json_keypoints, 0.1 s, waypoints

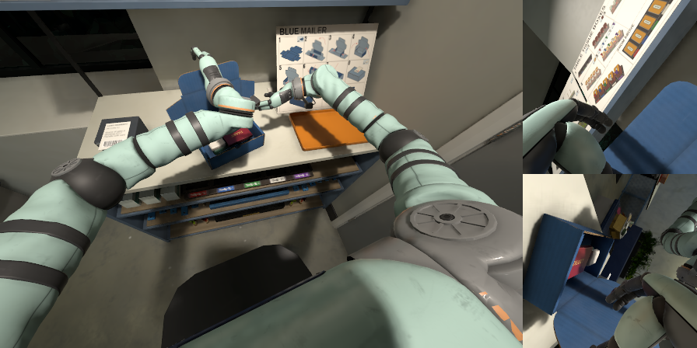R 620 -242 141, 78 45 -42, -50 87 0, 60, tips 12 3 105, 17 76 105, 3 76 105. L 636 -78 249, 80 17 -57, -56 -11 -82, 70, tips 13 2 104, 18 -81 106, 4 -81 105. Base. Camera 139 -30 530, 45 -23 -86, -37 -93 6
{"right": {"points": [525.6, -296.6, 191.9, 639.5, -276.9, 140.8, 599.7, -207.7, 141.1], "thumb": [12.4, 3.3, 104.5], "index": [17.5, 75.6, 105.4], "middle": [3.1, 75.7, 105.1]}, "left": {"points": [539.5, -98.3, 317.4, 610.5, -83.0, 211.8, 660.9, -72.7, 285.5], "thumb": [12.9, 1.8, 104.2], "index": [17.9, -80.8, 105.5], "middle": [3.6, -80.7, 105.0]}, "base": [0.0, 0.0, 0.000]}

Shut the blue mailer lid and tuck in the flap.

{"right": {"points": [525.0, -296.1, 192.3, 638.9, -276.6, 141.0, 599.3, -207.3, 141.4], "thumb": [12.5, 3.6, 104.5], "index": [17.5, 75.2, 105.4], "middle": [3.1, 75.4, 105.1]}, "left": {"points": [540.0, -97.5, 317.7, 610.6, -82.5, 211.8, 661.3, -72.3, 285.1], "thumb": [13.0, 1.8, 104.2], "index": [17.9, -81.0, 105.5], "middle": [3.6, -80.8, 105.0]}, "base": [0.1, 0.0, 0.000]}
